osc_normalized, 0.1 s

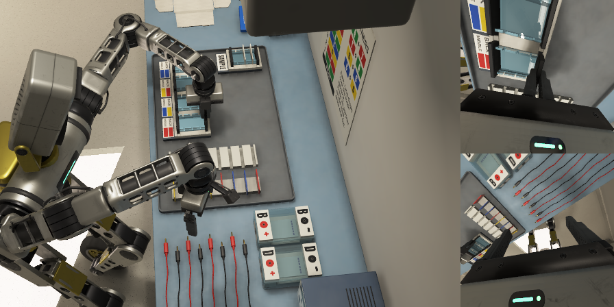R 490 -44 332, 0 0 -100, 0 -100 0, 110. L 342 420 74, 0 0 -100, 92 39 0, 7. Base. Camera 748 -671 1559, -16 54 -83, 96 29 0

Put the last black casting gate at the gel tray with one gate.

[0.000, 0.000, 0.000, 0.000, 0.000, 0.000, -1.00, -0.003, -0.001, -0.034, 0.000, 0.000, 0.000, 0.89, 0.000, 0.000, 0.000]
